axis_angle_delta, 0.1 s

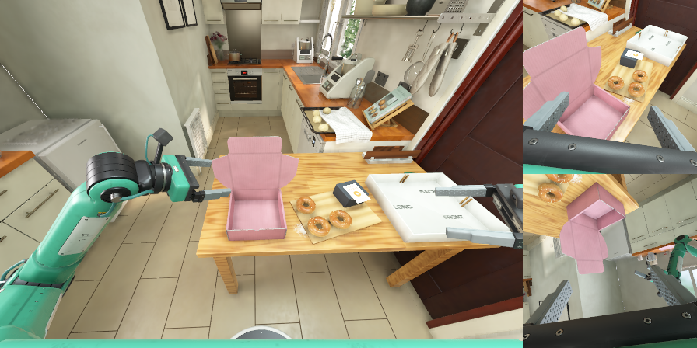R 356 -387 449, 42 77 -48, -87 49 2, 110. L 478 124 430, 53 -69 -49, -82 -56 -11, 110. Base. Head 0 42. Camera 139 3 748, 74 0 -67, 0 -100 0

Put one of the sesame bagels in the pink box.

right position: -0.2 -0.5 0.0; rotation: 0.97 -0.16 -0.17 0.2
left position: -0.3 -0.4 0.2; rotation: 0.39 -0.64 -0.67 0.1
base: 0.0 0.0 0.0
